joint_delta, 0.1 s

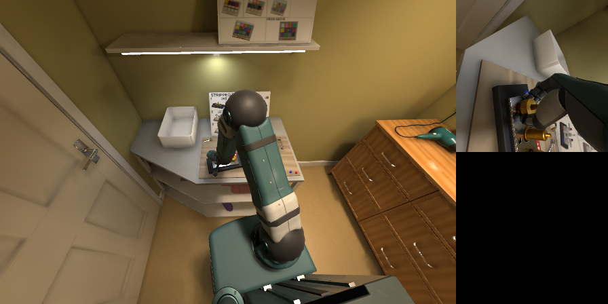R joints -14 38 127 -26 -29, 542 114 69, 20 -25 -95, 80 59 1, 29, tips 14 25 124, 23 69 125, 6 68 124. Torso joints 655. Base. Head -12 52. Camera 14 157 821, 61 -13 -78, -21 -98 0

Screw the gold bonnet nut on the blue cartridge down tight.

R520496482558759485t503514497i499494498m500494498 B500500500
